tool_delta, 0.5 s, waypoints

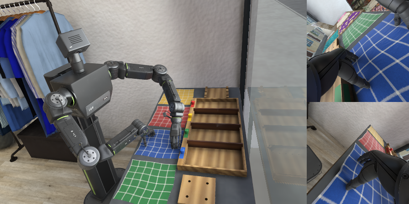R -162 831 1008, 1 100 2, 27 -2 96, 73, tips 13 -2 106, 18 83 105, 3 84 105, -11 84 102, -23 82 89. L -2 832 962, 0 100 -1, 27 1 96, 75, tips 13 3 105, 18 -85 106, 3 -84 106, -10 -84 102, -23 -82 89. Base. Camera 844, -7 49 87, 99 15 0

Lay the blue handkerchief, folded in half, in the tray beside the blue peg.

R500500501500500500496t500499499i500498500m500497500r500498500l500500500 L500500502501500500496t499500500i500502500m501502500r500502500l500499500 B500500500
